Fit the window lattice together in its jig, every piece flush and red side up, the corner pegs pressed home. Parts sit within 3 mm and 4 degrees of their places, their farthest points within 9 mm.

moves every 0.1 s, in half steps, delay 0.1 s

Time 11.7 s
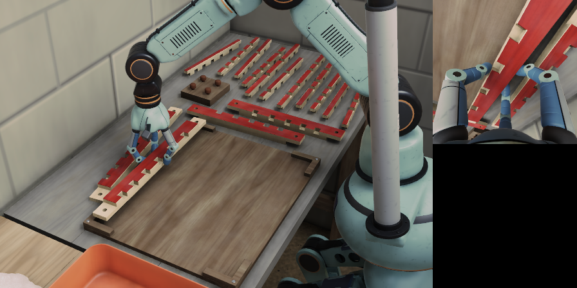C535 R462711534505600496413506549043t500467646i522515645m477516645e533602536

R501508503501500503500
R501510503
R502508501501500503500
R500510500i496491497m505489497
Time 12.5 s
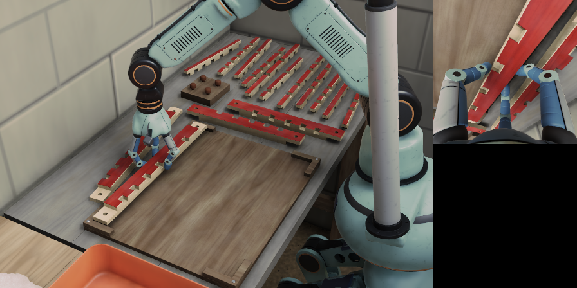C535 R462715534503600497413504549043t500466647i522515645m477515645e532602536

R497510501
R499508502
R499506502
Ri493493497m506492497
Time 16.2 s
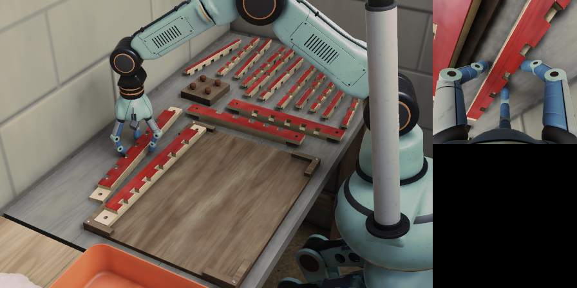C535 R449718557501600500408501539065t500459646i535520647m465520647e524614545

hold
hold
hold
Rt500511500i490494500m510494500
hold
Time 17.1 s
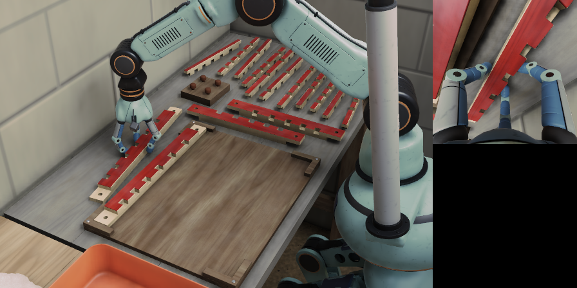C535 R449719557501600500408501539050t500466647i528517646m472517646e523614545

Ri490493496m510493497
Rt500513497i491492497m508492497
hold
Ri493492497
Rt500511497i494491497m505491498
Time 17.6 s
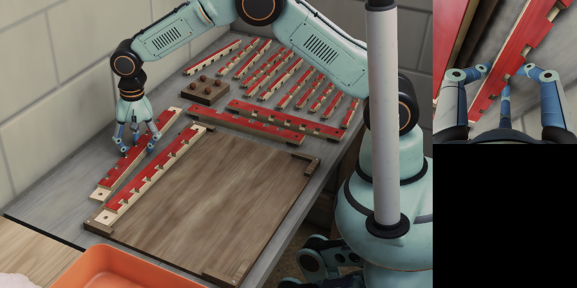C535 R449719557501600500408501539044t500467646i523516645m477516645e523614545

R500484500i490492496m509493497
R500456500
R508430493
R521414482
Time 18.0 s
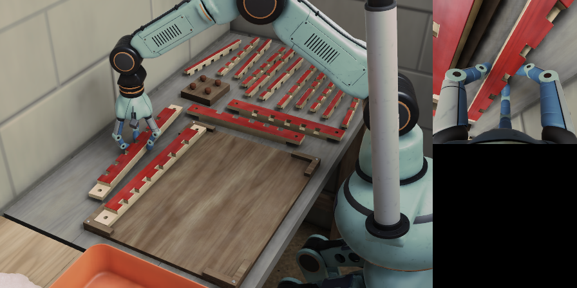C535 R449715557501600500408501539043t500466647i522516645m478515645e525612545

R543428464498502499500
R567460446499504497500t500512496i493492496m506493496
R583486434499504497500
R586496432499504497500
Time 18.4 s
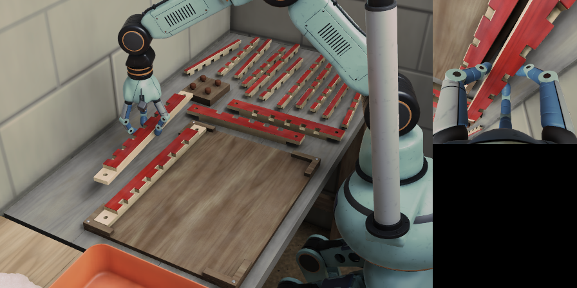C535 R456702552501600499408501540042t500466647i521516645m479515645e535601541

R589498431499504497500i494491497m505493498
R587500430499504497500
R587500430497504496500
R586500432
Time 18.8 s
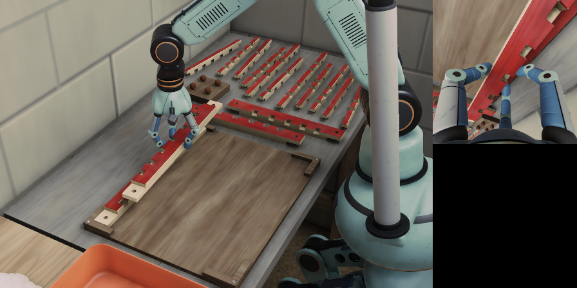C535 R477701535502600500410502543042t500466646i522516645m479515645e548590536

R587498430497504496500
R587498430
R587500430499504497500
R587500430i494490497m505492497
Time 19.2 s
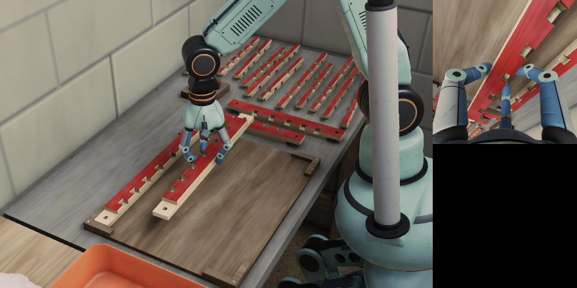C535 R496701519503600499411503545042t500466646i522515645m479515645e560584533

R587500430497504498500
R587500430
R582504431497504496500
R574514438
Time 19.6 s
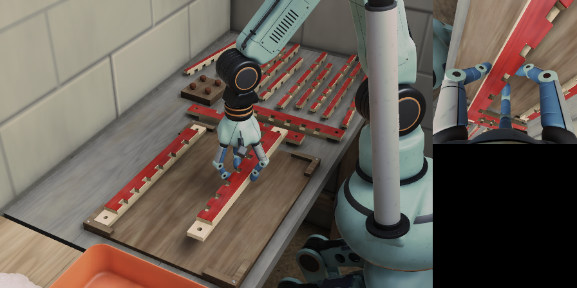C535 R515701504503600498412504548042t500466646i522515645m479515645e571580532

R555528455497502496500
R530540475i495490496m504492497
R508538491
R499522497
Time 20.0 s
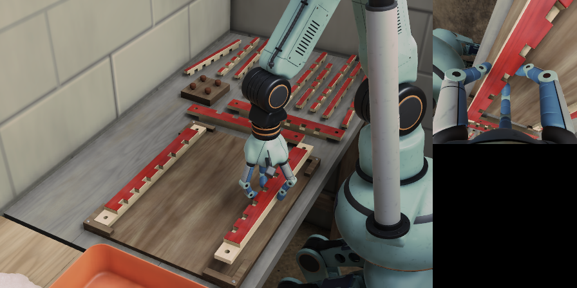C535 R527707494505600498413505549042t500466646i522515645m479515645e571580530

R500510500
R502506501
Ri495491497m503492498
R498500499
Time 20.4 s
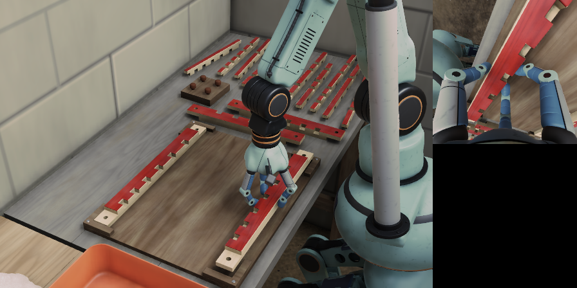C535 R527710494505600497413506549042t500465646i522514645m479514645e568581529

hold
hold
hold
R499502502
R499506502502500501500
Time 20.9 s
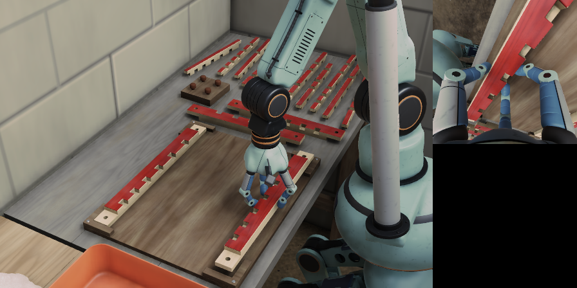C535 R527710494505600497413506549042t500465646i522514645m479514645e568581529

R498508503
R499508502502498501500
R499510502i496490497m502492498
R500510500
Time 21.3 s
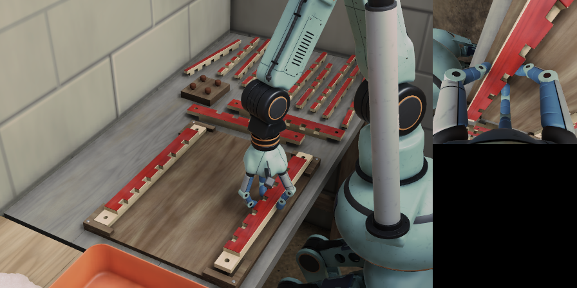C535 R526712494505600498413505549042t500465646i522514645m479514645e566581528

R500510500
R503510499
R503510499
R503510499
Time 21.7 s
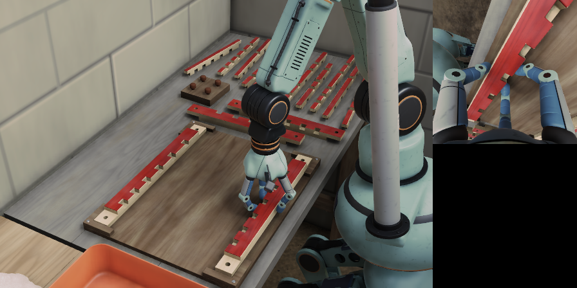C535 R526715494505600498413505548042t500465646i522514645m478514645e564582527

R503510499
R503508499
hold
hold
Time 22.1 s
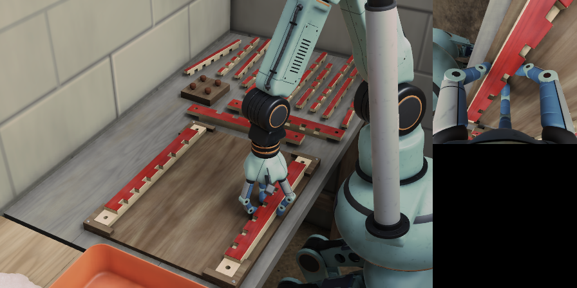C535 R526716494505600498413505548042t500465646i522514645m478514645e563582526

Rt500507498i498495499m501496499
R503498499t500501500i500499500m500499500
R503496499t500498500i502501500m498501500
R500488500t500496500i504501500m496501500
R502466501t500494499i508503500m491503500
R502446505500502500500t500498500i506502501m494502501
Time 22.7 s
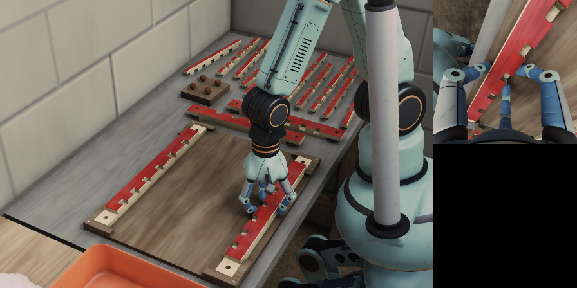C535 R527715494505600499413505548047t500463647i524516645m477516645e564582527

R498444529500514500500t500497500i509504501m491504501
R496452553500526500500t500499500
R496472569502532501500m495502501
R496490573502536501500
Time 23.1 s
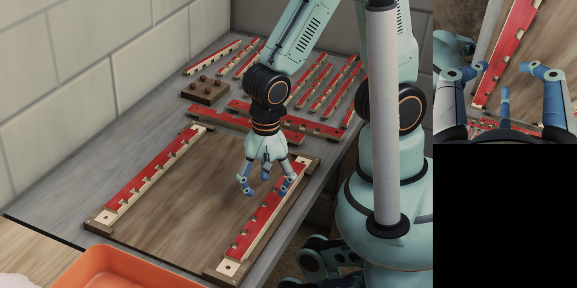C535 R526705498504600498416505554060t500459646i532519646m469519646e575579533

R495498575503538499500
R496500576503536499500m499500500
R495502575502536501500
R495502575502538501500
